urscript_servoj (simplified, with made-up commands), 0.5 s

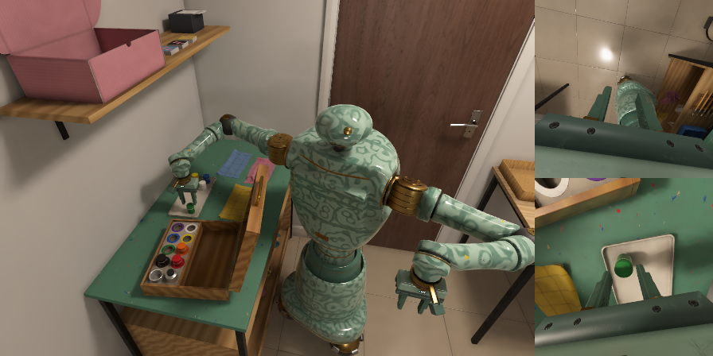R joints 97 101 -96 104 -120 96 -56, 345 -566 850, -2 0 -100, 51 -86 -1, 41. L joints 120 91 -98 136 138 -120 108, 344 369 947, 0 0 -100, 37 -93 0, 41. Torso joints 236. Base. Camera 944 355 1750, -63 -50 -60, -61 79 -2
right: servoj([1.6915, 1.7696, -1.6683, 1.8223, -2.1012, 1.6722, -0.9823])
right: rq_move(160)
left: servoj([2.1008, 1.5807, -1.7104, 2.3696, 2.4055, -2.0868, 1.8802])
left: rq_move(159)
set_torso([0.236])
set_base([0.000, 0.000, 0.0000])

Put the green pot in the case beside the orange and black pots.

right: servoj([1.6916, 1.7553, -1.7460, 1.8051, -2.0768, 1.5701, -0.9404])
left: servoj([2.0989, 1.5805, -1.7125, 2.3691, 2.4011, -2.0834, 1.8778])
set_base([0.000, 0.000, 0.0001])
